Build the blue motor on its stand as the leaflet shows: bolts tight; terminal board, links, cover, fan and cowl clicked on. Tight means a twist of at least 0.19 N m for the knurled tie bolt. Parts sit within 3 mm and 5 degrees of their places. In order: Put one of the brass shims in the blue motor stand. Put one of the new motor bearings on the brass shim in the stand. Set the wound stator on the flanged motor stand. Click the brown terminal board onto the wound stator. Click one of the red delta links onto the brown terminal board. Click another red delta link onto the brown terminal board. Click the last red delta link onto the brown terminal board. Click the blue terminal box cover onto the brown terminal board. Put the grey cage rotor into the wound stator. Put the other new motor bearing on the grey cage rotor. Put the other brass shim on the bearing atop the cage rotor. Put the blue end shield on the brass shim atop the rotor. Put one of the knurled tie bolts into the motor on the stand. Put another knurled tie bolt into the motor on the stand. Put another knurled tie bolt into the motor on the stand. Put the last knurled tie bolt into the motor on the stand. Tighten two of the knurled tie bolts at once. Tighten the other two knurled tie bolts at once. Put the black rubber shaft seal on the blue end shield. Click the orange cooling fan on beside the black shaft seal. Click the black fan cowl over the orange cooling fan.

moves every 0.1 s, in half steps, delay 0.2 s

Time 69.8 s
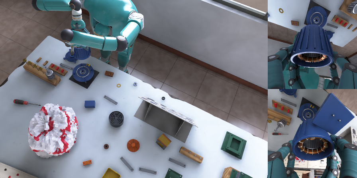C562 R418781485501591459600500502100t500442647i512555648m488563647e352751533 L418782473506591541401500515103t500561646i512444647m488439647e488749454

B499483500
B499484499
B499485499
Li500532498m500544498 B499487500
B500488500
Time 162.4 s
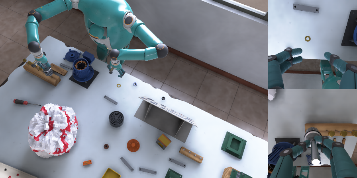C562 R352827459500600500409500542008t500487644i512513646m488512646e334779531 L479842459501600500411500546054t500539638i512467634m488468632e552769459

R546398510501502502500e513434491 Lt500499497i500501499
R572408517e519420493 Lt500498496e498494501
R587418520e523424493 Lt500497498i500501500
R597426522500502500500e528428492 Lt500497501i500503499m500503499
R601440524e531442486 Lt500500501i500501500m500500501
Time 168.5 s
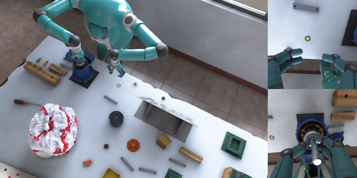C562 R412825473496600505411495546008t500488644i512513646m488512646e354761514 L479843459501600500411500546047t500532629i512469630m488468631e552768459

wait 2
R501486502
R501480502
R500472500
R500468500
R502470499
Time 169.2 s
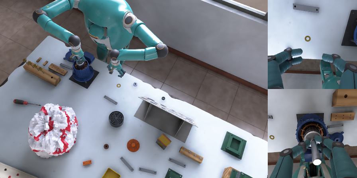C562 R412824473496600504411495546008t500488644i512513646m488512646e354761514 L479843459501600500411500546047t500532629i512469630m488468631e552768459

R502476499
R500484500
hold
hold
hold
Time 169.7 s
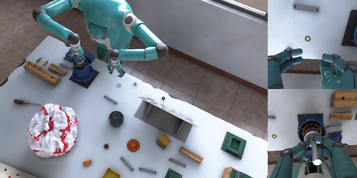C562 R412819473496600504411495546008t500488644i512513646m488512646e354758515 L479843459501600500411500546047t500532629i512469630m488468631e552768459

hold
hold
R501492502
hold
R501492502
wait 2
R503498501
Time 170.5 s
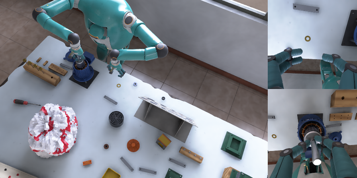C562 R412819473496600504411495546008t500488644i512513646m488512646e354758515 L479843459501600500411500546047t500532629i512469630m488468631e552768459

R503500501498502501500
R501498502
hold
hold
hold
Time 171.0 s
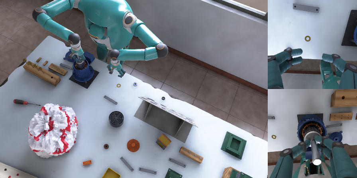C562 R412820473496600504412495547008t500488644i512513646m488512646e354759515 L479843459501600500411500546047t500532629i512469630m488468631e552768459

hold
R500492500503498501500
R500494500
R500500500
R500502500
R500504500
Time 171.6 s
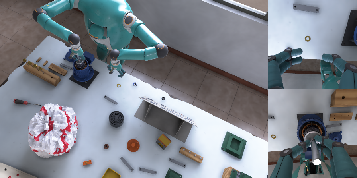C562 R412820473496600505411494546008t500488644i512513646m488512646e354759514 L479843459501600500411500546047t500532629i512469630m488468631e552768459

R501502502t500533479i500468481m500471485
R501502502
R503502501
R502504499
R500504500
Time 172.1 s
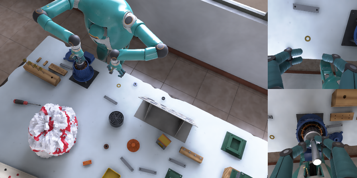C562 R412823473496600505411494546008t500488644i512513646m488512646e354761514 L479843459501600500411500546047t500532629i512469630m488468631e552768459

R500502500
R501502502
R500492500
hold
R500492500
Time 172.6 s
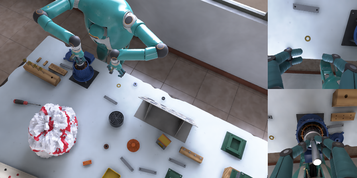C562 R412825473496600505411494546008t500488644i512513646m488512647e354761514 L479843459501600500411500546047t500532629i512469630m488468631e552768459

hold
hold
hold
hold
R501496502
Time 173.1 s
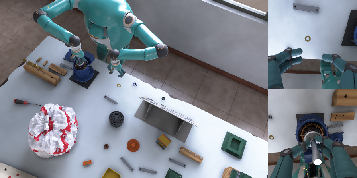C562 R412825473496600505411494546008t500487644i512513646m488512647e354761514 L479843459501600500411500546047t500532629i512469630m488468631e552768459

R501498502497500499500
R501500502
R498502501
R500492500
hold
hold
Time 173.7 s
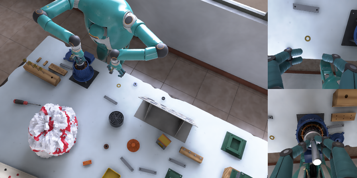C562 R412825473496600504411495546008t500488644i512513646m488512647e354762514 L479843459501600500411500546047t500532629i512469630m488468631e552768459

hold
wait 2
R500486500
R500480500
R500470500
R501466502
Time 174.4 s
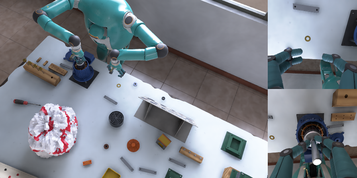C562 R412824473496600504411495546008t500487644i512513646m488512647e354761514 L479843459501600500411500546047t500532629i512469630m488468631e552768459

R502470499
R502478499
R500484500
hold
hold
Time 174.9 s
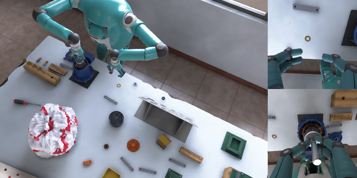C562 R412819473496600504411495546008t500487644i512513646m488512647e354759515 L479843459501600500411500546047t500532629i512469630m488468631e552768459

hold
R501498502503500501500
R501500502504502503500
R500500500
hold
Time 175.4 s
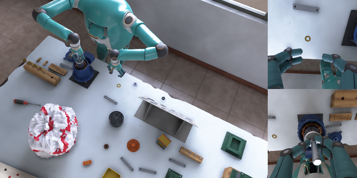C562 R412819473496600504411495546008t500487644i512513646m488512647e354759515 L479843459501600500411500546047t500532629i512469630m488468631e552768459

hold
hold
R503492501500498500500
R503492501499498498500
R503494501i500468480m500471483
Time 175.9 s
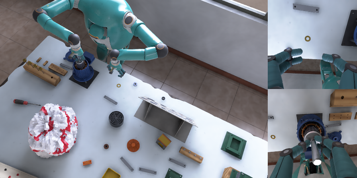C562 R412820473495600505412493547008t500487644i512513646m488512647e354759514 L479843459501600500411500546047t500532629i512469630m488468631e552768459

R501500502
R501504502
R501504502
R500502500
R500502500
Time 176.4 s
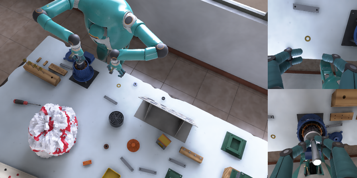C562 R412821473496600505411494546008t500487644i512513646m488512647e354760514 L479843459501600500411500546047t500532629i512469630m488468631e552768459

R501502502
R501502502
R502502499
R502502499
R501500502
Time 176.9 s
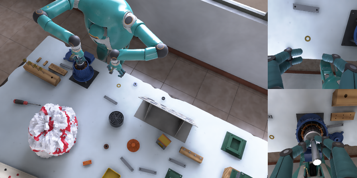C562 R412824473496600505411494546008t500487644i512513646m488512647e354762514 L479843459501600500411500546047t500532629i512469630m488468631e552768459

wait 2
R500492500
hold
R500498500
R501508502
R501520502
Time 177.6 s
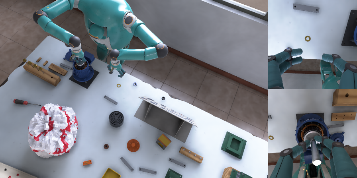C562 R412826473496600505411494546008t500487644i512513646m488512647e354763514 L479843459501600500411500546047t500532629i512469630m488468631e552768459

R500530500
R502530499
R502522499
R500514500
R501508502
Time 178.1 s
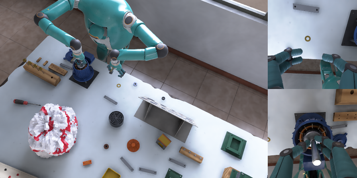C562 R412834473496600505411494546008t500487644i512513646m488512647e354767513 L479843459501600500411500546047t500532629i512469630m488468631e552768459

R501504502
Rt500532480
hold
hold
hold
R500504500t500518492i500483492m500484493
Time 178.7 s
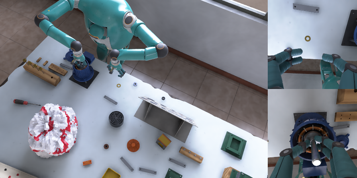C562 R412837473496600505411494546008t500487644i512513646m488512646e354769513 L479843459501600500411500546047t500532629i512469630m488468631e552768459

R500502500t500501500i500499500m500499500
Rt500498500i500501500m500501500
R500500500t500497500i500502500m500502500
Rt500497499i500503499m500503499
Rt500495500i500505500m500507500
Rt500494500i500506500m500508499
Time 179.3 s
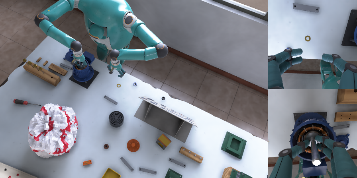C562 R412837473496600505411494546014t500484645i512516646m488514647e354769513 L479843459501600500411500546047t500532629i512469630m488468631e552768459

Rt500496501
R500498500t500496501m500505500 L502500499
R500488500t500497501m500502501 L509506500
R500474500 L522514500
R500450500 L541526497
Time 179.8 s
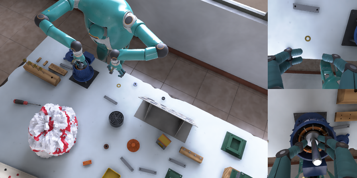C562 R412837473496600505411494546027t500478645i512522646m488523646e354769513 L479843459501600500411500546047t500532629i512469630m488468631e552768459

R498428501 L559540496
R497414499 L579554495
R494416505t500496500i500504501m500503500 L592562495498500501500
R463440533500500500500t500488500i500513501m500512500e466462538 L598566494
R431470563499500498500t500485500i500515501m500515500e429476568 L595566496
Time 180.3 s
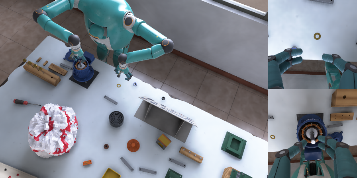C562 R412820473496600505411495546029t500476646i512522646m488523647e354761514 L495854458501600500411500546047t500532629i512469630m488468631e561767467

R413496579i500512500 L580558497
R410516583499500498500 L562552497
R413532579499500498500 L535540498
R417546575499500498500 L512528498
R421558573499500498500 L502514499
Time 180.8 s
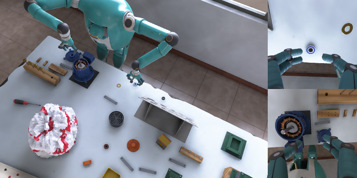C562 R392816492498600503411497546059t500461646i512537647m488537647e337756533 L517870457500600500411500546047t500532629i512469630m488468631e569763477

R422564572499500498500
R424564571499500498500e463514611 L498500501
R428564569499500498500
R436556560499500498500
R447546550
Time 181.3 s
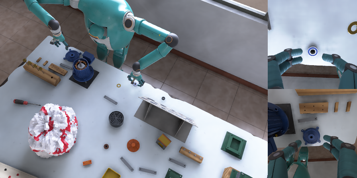C562 R370833511499600501411499546060t500461646i512538647m488538647e322763563 L517873457500600500411500546047t500532629i512469630m488468631e569765477

R464532535
R479520520500500500500
R490508507
hold
R500500500
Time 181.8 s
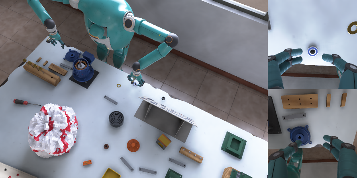C562 R359843522500600500411500546060t500461646i512538647m488538647e320765581 L517873457500600500411500546047t500532629i512469630m488468631e569765477

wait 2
L501506502
L501514502
L501522502
L503526501
L503522501
L500516500
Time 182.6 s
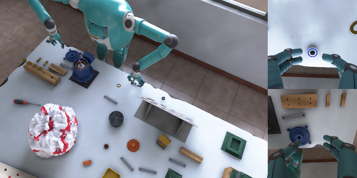C562 R359843522500600500411500546060t500461646i512538647m488538647e320765582 L517876457500600500411500546047t500532629i512469630m488468631e569766476

L500508500
hold
L500500500
Lt500497500i500504500m500504500
Lt500489500i500512500m500512500
Lt500488500i500512500m500512500
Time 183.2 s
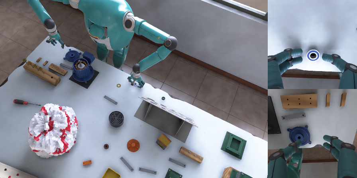C562 R359843522500600500411500546060t500461646i512538647m488538647e320765582 L518879457500600500411500546047t500532629i512469630m488468631e568769474

Lt500488500i500512500m500512500
Lt500502500i500500499m500500499
Lt500502499i500500499m500500499
Lt500499498i500502498m500501498
Lt500495498i500505499m500504499
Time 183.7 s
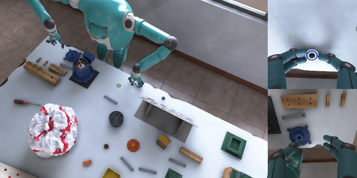C562 R359843522500600500411500546060t500461646i512538647m488538647e320765582 L518879457500600500411500546027t500523630i512479631m488479631e568769474

Lt500495498i500505499m500505499
hold
hold
Li500505498
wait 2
Rt500492500i500508500m500508500 L500490500
Rt500483500i500517500m500516500 L498478501499500503500
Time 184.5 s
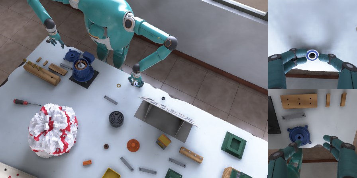C562 R359843522500600500411500546060t500461646i512538647m488538647e320765582 L518879457500600500411500546027t500523629i512479630m488479630e568769474

Rt500476500i500524500m500524500 L494460501
Rt500473500i500525500m500525500 L483444502500500500500
Rt500479499i500520499m500520499 L456434507
Rt500487499i500513499m500513499 L427432511
L408436514502500499500
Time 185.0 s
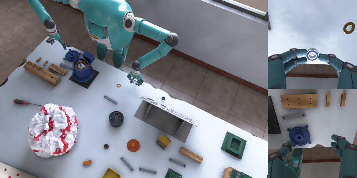C562 R359843522500600500411500546119t500431646i512567647m488567647e320765582 L513867458499600499411500546026t500523629i512480630m488479630e569763477

Rt500499500 L402438515e462524448
L402438515e446524440
L401438513e437520436
L400440516e425520433
L399440514e414516434
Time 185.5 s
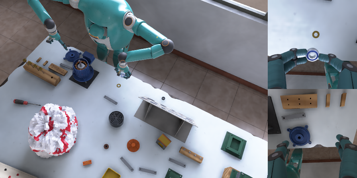C562 R359843522500600500411500546126t500426645i512573647m488573647e320764582 L489851461500600499411500546026t500523629i512480630m488480630e561767467

L399440514502500499500e404510437
L401440513e397502445
L402440515
L400440516
L400440516
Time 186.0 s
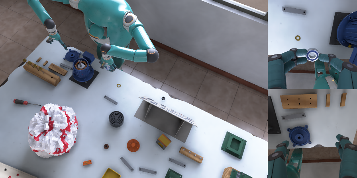C562 R359843522500600500411500546126t500426645i512573647m488573647e320765582 L461834465500600500411500546026t500523629i512480630m488480630e537770450

R500500500 L399440514500502500500
L397442515
L396448516500500500500e388470502
L393462515
L395478514
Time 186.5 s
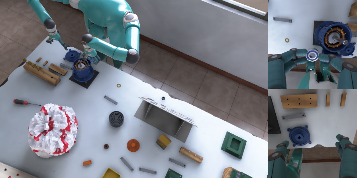C562 R359843522500600500411499546126t500426645i512573647m488573647e320765582 L433818470501600500411501546026t500523629i512480630m488480630e506766444

L416504512
L443526507
L472534503
L491528500
L500514500
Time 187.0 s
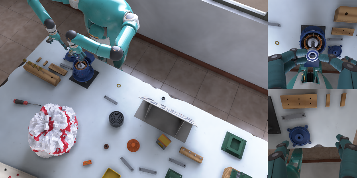C562 R359843522500600500411500546126t500426645i512573647m488573647e320765582 L411818473501600500411501546026t500523629i512480630m488480630e481764447

hold
L500500500
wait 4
R499500498
hold
hold
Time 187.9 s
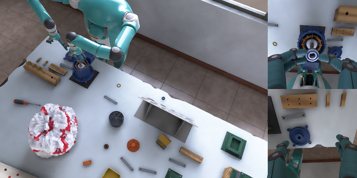C562 R359843522500600500411500546126t500426645i512573647m488573647e320765582 L411821473501600500411501546026t500523629i512480630m488480630e480766447

hold
L503502501496500502500
L504504500495502503500
L504504500
hold
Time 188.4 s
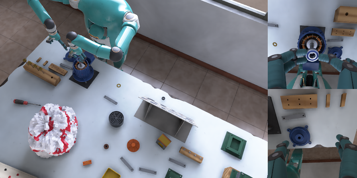C562 R359843521500600500411500546126t500426645i512573647m488573647e320765582 L411821473500600498411501546026t500523629i512480630m488480630e481766447

hold
hold
L500502500501498502500t500496499m500505498
L500506500503498505500
L501510502
L501512502502500504500
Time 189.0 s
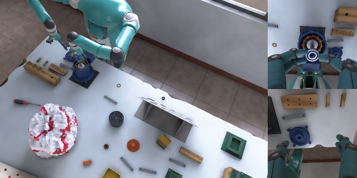C562 R359843521500600500411500546126t500426645i512573647m488573647e320765582 L411822473498600498411500546026t500523629i512480630m488480630e482767447

L500512500
L500510500
L500510500
L500510500
L500508500
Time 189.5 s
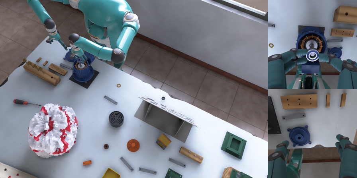C562 R359843521500600500411500546126t500426645i512573647m488573647e320765582 L412825473496600499411497546026t500524630i512480630m488480630e483769446

hold
hold
hold
L500510500
L500522500
L500532500
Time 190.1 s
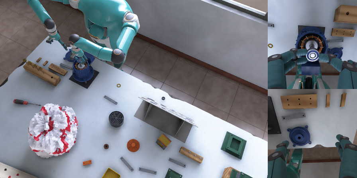C562 R359843521500600500411500546126t500426645i512573647m488573647e320765582 L412826473496600499411497546026t500524630i512480630m488480630e483770446

L500536500
L500534500501500497500
L499528503
L498520501
L500514500
